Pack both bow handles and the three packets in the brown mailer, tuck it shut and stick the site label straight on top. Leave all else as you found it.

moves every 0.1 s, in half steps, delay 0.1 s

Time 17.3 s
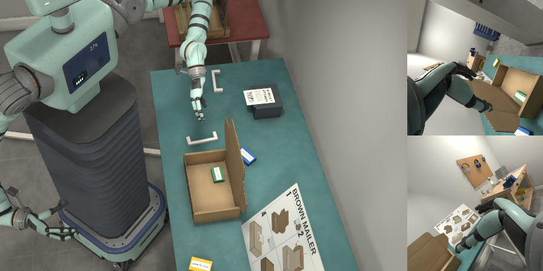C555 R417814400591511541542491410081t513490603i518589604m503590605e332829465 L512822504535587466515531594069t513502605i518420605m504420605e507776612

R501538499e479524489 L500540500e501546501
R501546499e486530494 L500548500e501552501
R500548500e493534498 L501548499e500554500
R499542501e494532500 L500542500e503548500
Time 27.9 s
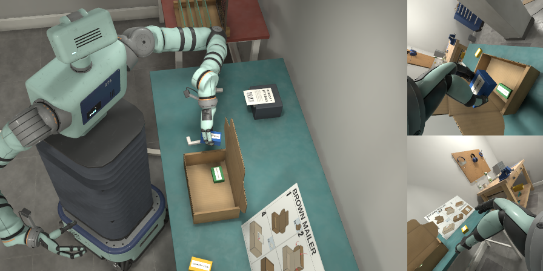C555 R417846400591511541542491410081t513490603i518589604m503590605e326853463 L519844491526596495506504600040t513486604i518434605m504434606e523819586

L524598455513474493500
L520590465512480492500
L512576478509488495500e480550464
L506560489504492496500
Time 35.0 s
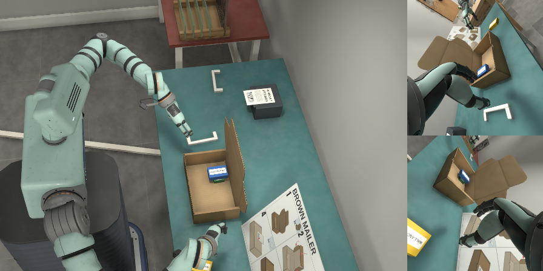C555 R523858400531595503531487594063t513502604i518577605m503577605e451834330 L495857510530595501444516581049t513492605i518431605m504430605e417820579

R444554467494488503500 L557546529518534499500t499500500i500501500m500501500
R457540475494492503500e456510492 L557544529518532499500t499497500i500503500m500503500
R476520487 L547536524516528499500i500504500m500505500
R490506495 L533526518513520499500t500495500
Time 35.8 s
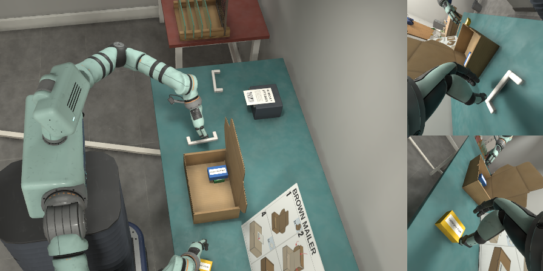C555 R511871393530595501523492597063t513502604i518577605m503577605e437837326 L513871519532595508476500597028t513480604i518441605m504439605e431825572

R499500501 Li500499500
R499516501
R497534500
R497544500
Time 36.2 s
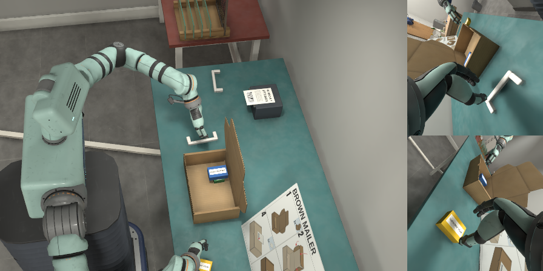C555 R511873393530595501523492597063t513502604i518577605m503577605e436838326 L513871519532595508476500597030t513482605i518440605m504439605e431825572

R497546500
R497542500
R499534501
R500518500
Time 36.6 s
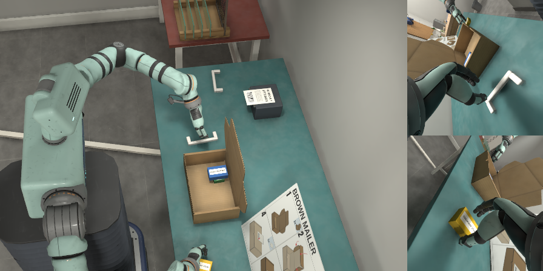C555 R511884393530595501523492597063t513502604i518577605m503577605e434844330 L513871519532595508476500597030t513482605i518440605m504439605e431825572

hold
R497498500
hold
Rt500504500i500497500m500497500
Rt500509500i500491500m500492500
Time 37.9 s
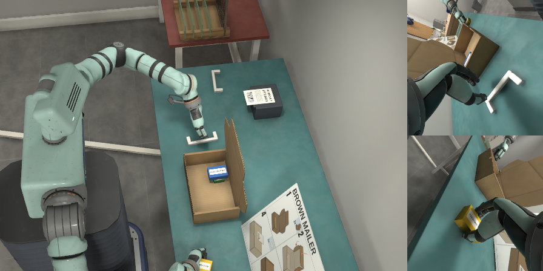C555 R511886393530595501523492597040t513514604i518566605m503568605e433845330 L513871519532595508476500597030t513482605i518440605m504439605e431825572

R500444503t502519496e513480488
R501422510500498500500
R505406523500496500500
R513408540501492501500
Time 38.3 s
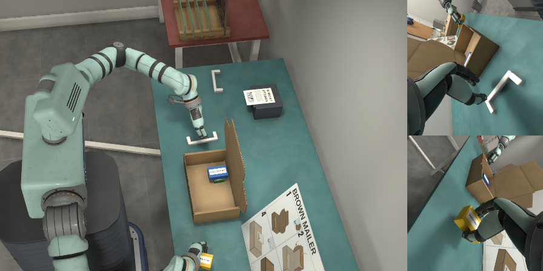C555 R511872394530595501522492597040t513514604i517566605m503566605e437840327 L513871519532595508476500597030t513482605i518440605m504439605e431825572

R518422557503488500500
R524442581501484499500e585496538
R529458599501482499500e594510560
R527474596503482500500e584512564
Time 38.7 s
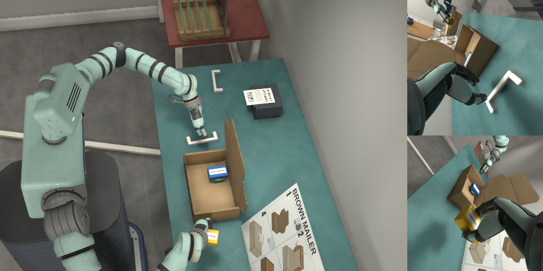C555 R517857412530595505511492599039t513514604i517566605m503566605e458834334 L513871519532595508476500597030t513482605i518440605m504439605e431825572

R523486586503482500500e570514563
R523494580501484499500e559516566
R524500581501484499500
R528510594501482499500
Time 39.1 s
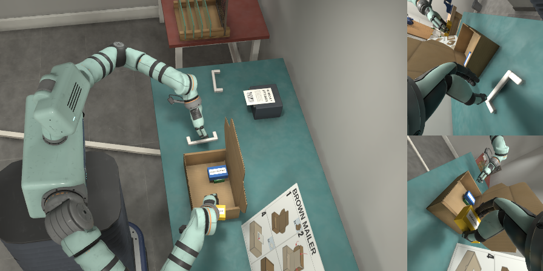C555 R523855431528595509498491600039t513514604i517566605m503566605e472836348 L513871519532595508476500597030t513482605i518440605m504439605e431825572

R531524603501480499500
R527544590501484499500
R518562568500488497500
R510574546499492499500
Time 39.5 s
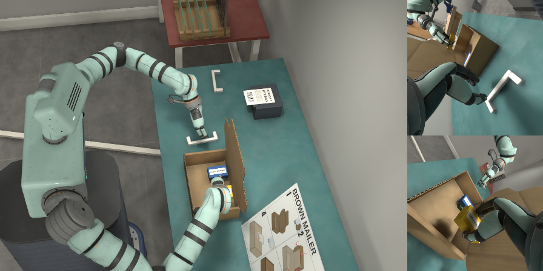C555 R529865451527595512485491599039t513514604i517566605m503566605e480841366 L513871519532595508476500597030t513482605i518440605m504439605e431825572

R506576527500496500500
R501566513501498499500
R500552506e484530521
R500542500e485524517
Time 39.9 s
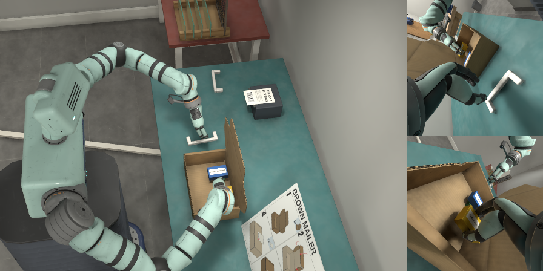C555 R530880455527595513483491598039t513514604i517566605m503566605e477847373 L513871519532595508476500597030t513482605i518440605m504439605e431825573

R499534499499500499500t500519496
R497518497
L499498499
hold
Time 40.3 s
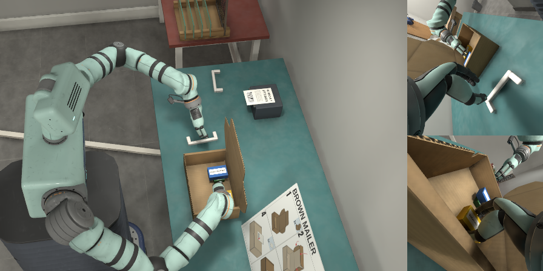C555 R530885455527595512483492598039t512514604i517566605m503566605e475849374 L513871519532595508476500597030t513482605i518440605m504439605e431825572

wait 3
Rt501510498i500493499m500496499
Rt501500500i500499500m500499500
Rt500499500i500501500m500501500
R499490499t500499500i500502500m500502500
R499472499t500499500i500503500m500503500
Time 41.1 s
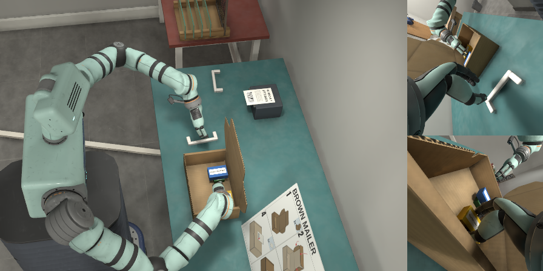C555 R530884455527595512483492598044t513511605i518567606m503568605e476849374 L513871519532595508476500597030t513482605i518440605m504439605e431825572

R497450497t500498500i500503500m500503500
R497432491503502500500t500494500i500506500m500506500
R498422483503504500500i500504500m500504500
R497430476503508500500t500496500m500502500
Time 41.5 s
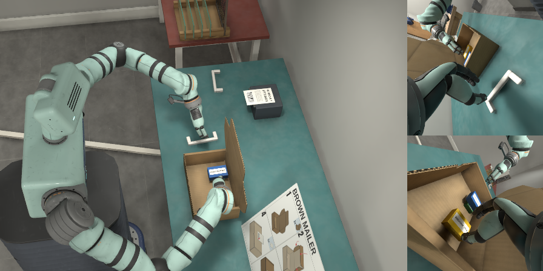C555 R530871453528595513485491598053t513507605i518572606m503573605e479844370 L513871519532595508476500597030t513482605i518440605m504439605e431825572

R495440466503510500500
R495444447503514500500
R492446430503520500500 L499500499
R493454425504522502500e476486440 L499516499
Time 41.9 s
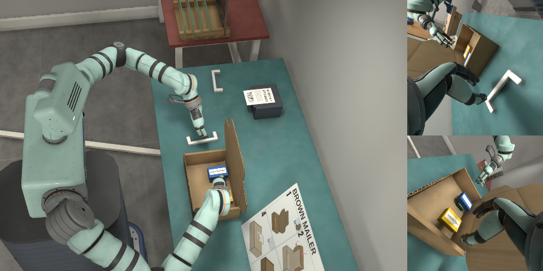C555 R529858442530595512496489599055t512506605i518573606m503573605e477838358 L513872519532595508476500597030t513482605i518440605m504439605e431825572

R494464423504522502500e471490442 L497534500
R494470423504524502500e468486442 L497544500
R491474423501524501500e464484444 L499544499
R490482413501526501500 L499542499
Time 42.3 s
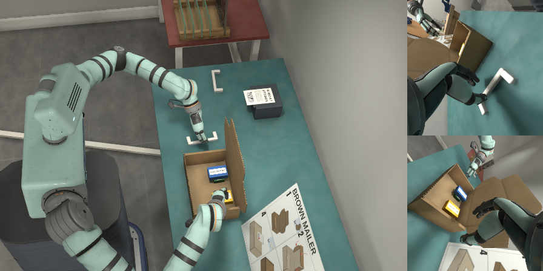C555 R528851425531595509514486598055t512506605i518573606m503573605e470835345 L513881519531595508476500597030t513482605i518440605m504439605e431831570

R492494406504528502500 L499534499
R493510422503524500500 L497518500
R495522445503518500500 L497504500
R497516473
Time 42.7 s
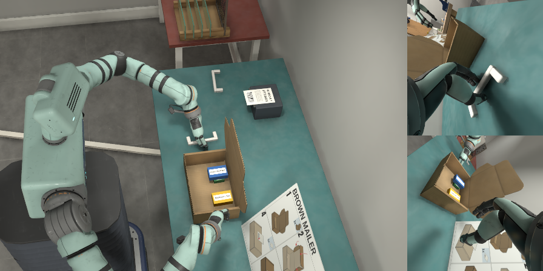C555 R527852410532595506530484594055t512506605i518573606m503573605e460834335 L513886519532595508476500597030t513482605i518440605m504439605e430833569

R499504493
hold
hold
Lt500497500i500502500m500502500
Lt500494500i500505500m500505500
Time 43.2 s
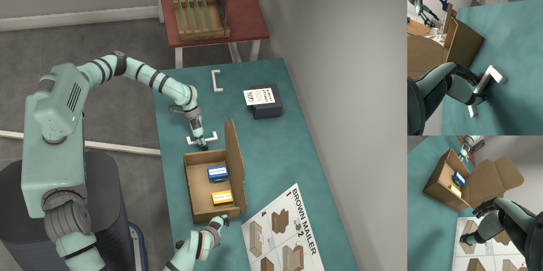C555 R527854407532595506532483593055t512506605i518573606m503573605e457835334 L513886519532595508476500597030t513482605i518440605m504439605e430833569

hold
Lt500495500i500505500m500505500
Lt500495500i500505500m500505500
Lt500495500i500505500m500505500
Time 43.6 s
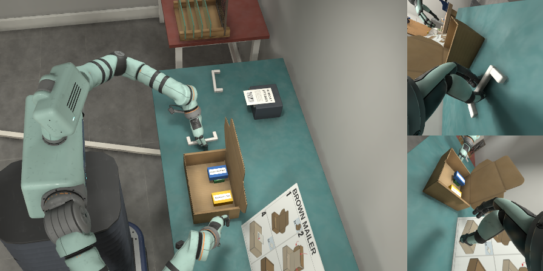C555 R527854407532595506532483593055t512506605i518573606m503573605e457835334 L513886519532595508476500597020t513476605i517444605m504444605e430833569

Lt500495500i500505500m500505500
Lt500495500i500506500m500505500
Lt500495500i500506500m500505500
Lt500500499i500506500m500499500
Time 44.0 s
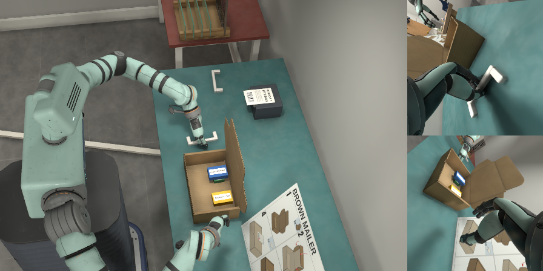C555 R527854407532595506532483593055t512506605i518573606m503573605e457835334 L513886519532595508476500597010t513472605i517448606m504449605e430833569

Lt500494498i500504499m500502499
Lt501486495i500508497m500504498
Lt502479492i500512494m500507497
hold
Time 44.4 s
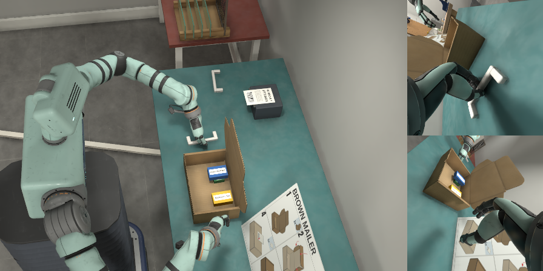C555 R527854407532595506532483593055t512506605i518573606m503573605e457835334 L513886519532595508476500597008t513471605i517451606m504450605e430833569

L499496501t502480492i499513494m500507497
L497474500
L497450497t502483494i499511496m500506498
R497496500 L496432484t502486495i499509497m500505498
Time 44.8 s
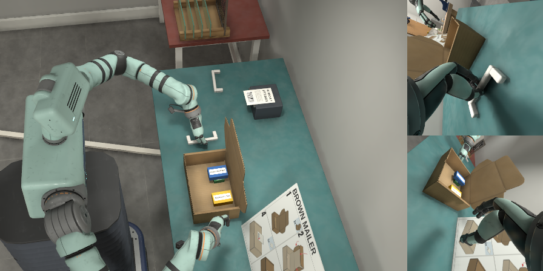C555 R527854407531595506532483593055t512506605i518573606m503573605e457835334 L513884519532595508476500597007t513470604i518451605m503450605e430832570

L493422469497500500500t502485495
L486424442494502500500t502483494i499511496
L481430419493504501500t502481493i500513495m501506497
L482436405493506501500t502481492m501507497
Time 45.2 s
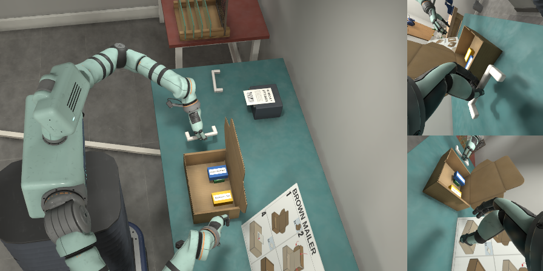C555 R527854408532595506532483593055t512506605i518573606m503573605e457835334 L511869512532595506476502597007t513470604i517450606m503450605e433825572

L485440399494506500500
L496454394494506500500e561506457
L508474391e570516440
L525498392500504500500e575520425
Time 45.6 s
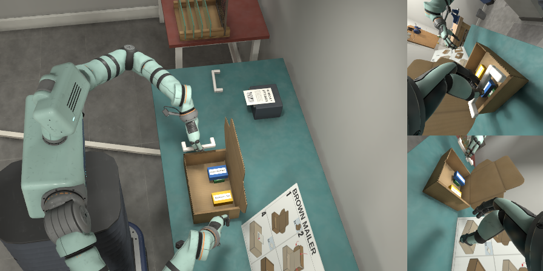C555 R527854407532595506532484593055t512506605i518573606m503573605e457835334 L510856486532595501480506598006t513470604i519451606m504450605e448825562

L537520396504504499500e571524412
L546534402506504497500
L545544411506502497500
L536552433506502497500
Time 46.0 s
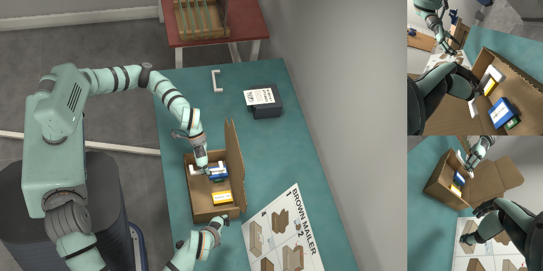C555 R527854407531595506532484593055t512506605i518573606m503573605e457835334 L519862464531595503483502599006t513470604i519451606m504450605e462830542

L524554455
L512548478501500499500
L503542494
L500538500
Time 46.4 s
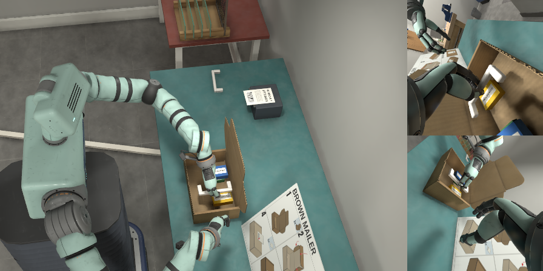C555 R527854407531595506532483593055t512506605i518573606m503573605e457835334 L524872455532595506484500599006t513470604i519451606m504450605e464833534

L499532501
L497518503
hold
hold
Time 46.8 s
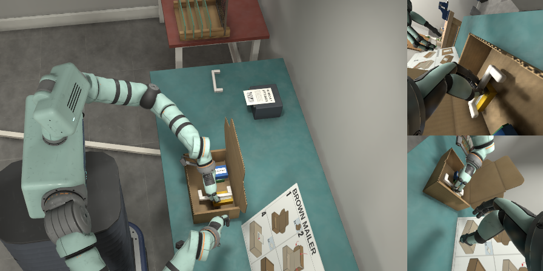C555 R527854407532595506532483593055t512506605i518573606m503573605e457835334 L524879455532595506484500599006t513470604i519451606m504450605e463837532

hold
hold
Lt501486495i498510496m500505498
L499494501t500495499i499503499m500502499
Lt500501500i500499500m500499500
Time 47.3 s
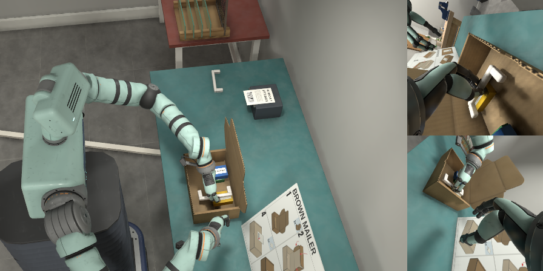C555 R527854407531595506532483593055t512506605i518573606m503573605e457835334 L524879455532595506484500599007t513470604i518450606m504450605e463837532

L497490500t500501500i501499500
L496472501t500501500i501498500m500498500
L497452506t500502500i501498500m500497500
L495444518500496500500t500505500i500495500m500494500
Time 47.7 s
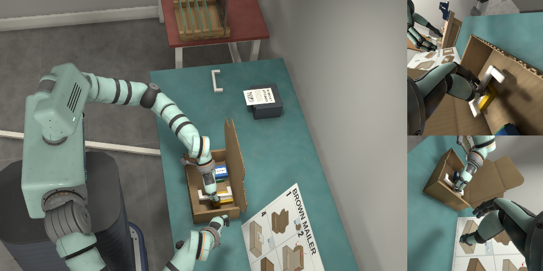C555 R527854407531595506532483593055t512506605i518573606m503573605e457835334 L524877455532595505484500599011t513472605i519448606m504449606e463836533

L492444538497490500500m500496500
L488458569494480500500i499497500
L484474594494472500500
L481480611492468500500
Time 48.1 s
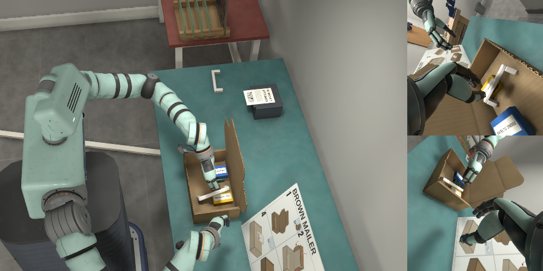C555 R527854407531595506532483593055t512506605i518573606m503573605e457835334 L522866463532595506475502597020t513477605i519444606m504444606e461831542

L478484620492466500500
L479484621492466500500e427494577
L480484622492464500500e424490571
L480486622493464501500e426482564
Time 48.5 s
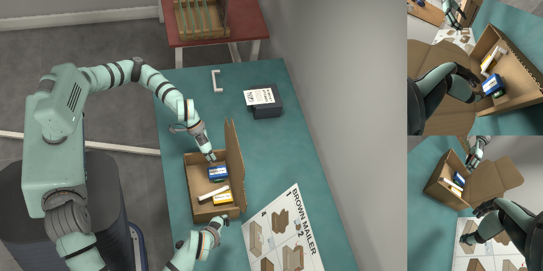C555 R527854407532595506532483593055t512506605i518573606m503573605e457835334 L518862492531595508449509585020t513477605i518444606m504444606e443829564

L485488624494464503500
L490490624496462501500
L493494624499462501500
L497500623501462501500
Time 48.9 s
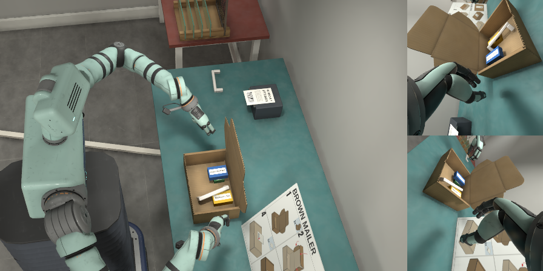C555 R527854407532595506532483593055t512506605i518573606m503573605e457835334 L515860519527596512427512567020t513477605i518444606m504444606e427822575

L505506622503462503500
L510510619504462502500
L515512618507462502500
L519516619510462505500
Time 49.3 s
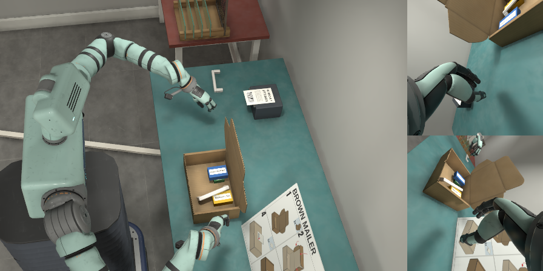C555 R527854407532595506532483593055t512506605i518573606m503573605e457835334 L516862547521596521411510544020t513477605i518444606m504444606e420818579

L520518618510462505500
L522520617510460505500
L523520615510462505500
L523518613510464505500
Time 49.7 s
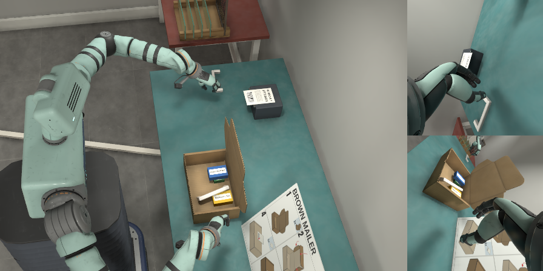C555 R527854408532595506532483593055t512506605i518573606m503573605e457835334 L521866574509595531401504516020t513477605i518444606m504444606e423819578

L522518605510464505500
L517514583510472505500
L512510560508480503500
L506504530506488500500
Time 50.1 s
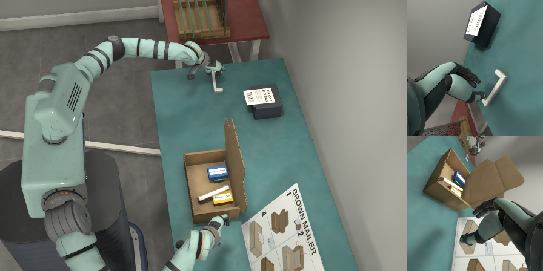C555 R527854408532595506532484593055t512506605i518573606m503573605e457835334 L525870595497593537400500493020t513477605i518444606m504444606e430821575

L501498507
hold
hold
hold
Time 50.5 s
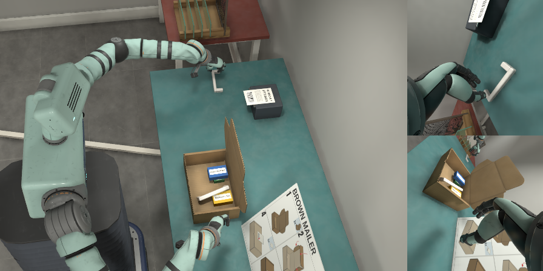C555 R527854408532595506532483593055t512506605i518573606m503573605e457835334 L525871598496592538401500490020t513477605i518444606m504444606e431821574

hold
hold
L499498496
hold
hold
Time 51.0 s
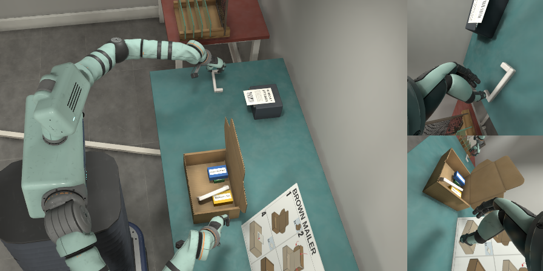C555 R527854408532595506532483593055t512506605i518573606m503573605e457835334 L526871597496592538401500490020t513477605i518444606m504444606e431822574

hold
L496516498500502500500t500504500i500496500m500496500
L496536496t500505500
L497544497
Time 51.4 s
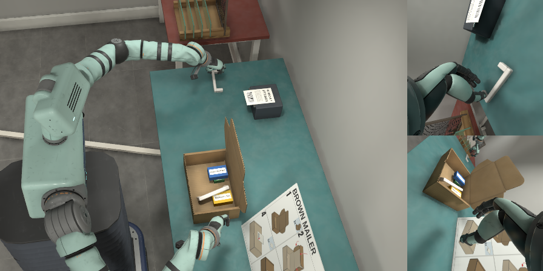C555 R527854408532595506532483593055t512506605i518573606m503573605e457835334 L525874597496592538400500490023t513478605i518442606m504442606e431822574

L497544497
L496542498500502500500
L496534498
L499518499
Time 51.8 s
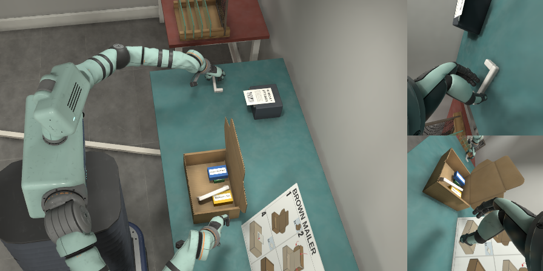C555 R527854408532595506532484593055t512506605i518573606m503573605e457835334 L525884597496593538400500491029t513482605i518440606m504440606e432827572

hold
hold
hold
Lt500493500i500506500m500506500
hold
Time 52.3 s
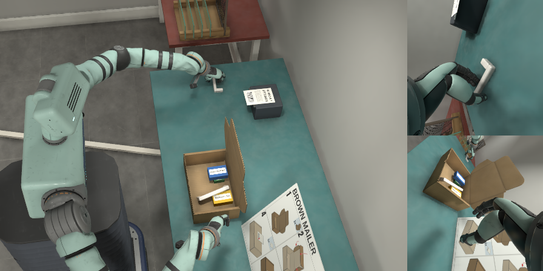C555 R527854407532595506532483593055t512506605i518573606m503573605e457835334 L525886597497592538400500491029t513482605i518440606m504440606e432828571

Lt500493500i500507500
Lt500494500i500507500m500506500
Lt500495500i500507500m500506500
Lt500495500i500507500m500506500
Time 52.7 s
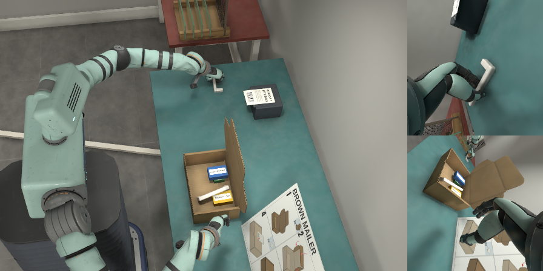C555 R527854407532595506532483593055t512506605i518573606m503573605e457835334 L525886597497592538400500491011t513473605i518448606m504449606e432828571

Lt500494499i500508499m500506499
Lt500495498i500505498m500502499
Lt501488496i500509497m500503498
Lt502481493i499512495m500505497
L497484500t502479492i499513494m500506497
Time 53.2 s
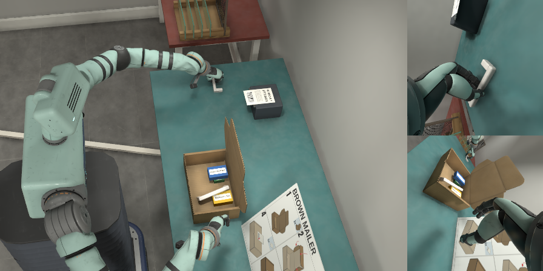C555 R527854407532595506532483593055t512506605i518573606m503573605e457835334 L525886597497592538400500491008t513472605i518451606m504451606e432828571

L497462500i499514494m500507497
L492442491499502499500t501486495i499510496m500505498
L481434480497506497500
L466440461496514496500t501484494i499511496
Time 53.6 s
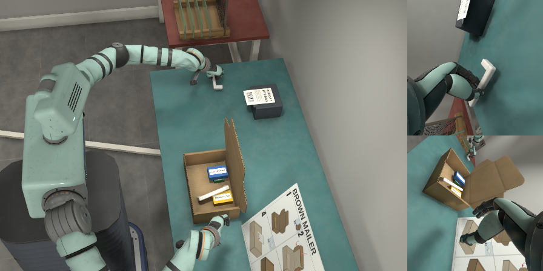C555 R527854408531595506532484593055t512506605i518573606m503573605e457835334 L524877595498593537400501493007t513471605i518452606m504451605e428824575

L450454438492522494500t502482493i500513495m500506497
L443466416490528493500t502480492i500514494m500507497
L449474399492534494500
L460478387492538497500
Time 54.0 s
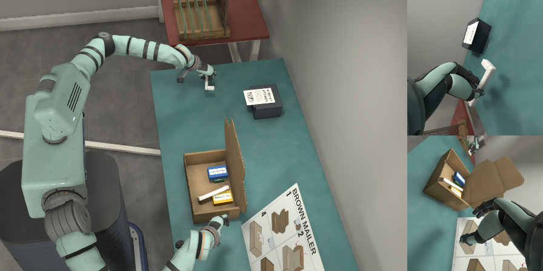C555 R527854408532595506532483593055t512506605i518573606m503573605e457835334 L516869583507594533400505507006t513471604i519452606m504451605e417819580

L471482382493538498500
L481486378496538498500
L487488378497540500500
L491488379499540501500
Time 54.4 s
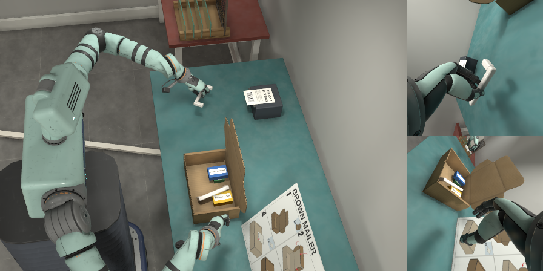C555 R527854408532595506532484593055t512506605i518573606m503573605e457835334 L510866557518595526407508535006t513471605i520452605m503451606e412816581

L494486377500540500500
L494486377500540500500
L494488377499540501500
L495488378499540501500
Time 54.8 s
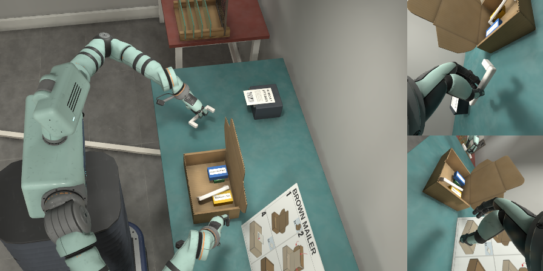C555 R527854408532595506532484593055t512506605i518573606m503573605e457835334 L509863530525595520421508561006t513471605i520452605m503451606e420820578

L495488378500538500500
L498488378500538500500
L501490378500540500500
L508492380501538499500
